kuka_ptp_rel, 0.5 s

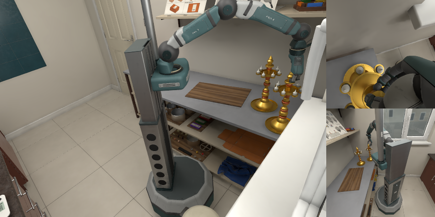R joints 1 54 66 61 96, 705 20 349, 8 60 -80, -10 -79 -60, 16, tips 26 36 122, 22 65 125, 3 69 125. Torso joints 810. Base. Camera 245 -1036 865, -21 82 -53, 98 15 -15

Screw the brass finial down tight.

PTP_REL {A1 0.05, A2 0.47, A3 -0.71, A4 0.34, A5 -0.05}
GRIP(56.4)
SET_thumb({thumb_x -5.0, thumb_y -26.6, thumb_z 3.3})
SET_index({index_x 1.2, index_y 23.9, index_z 2.2})
SET_middle({middle_x 0.6, middle_y 18.8, middle_z 1.3})
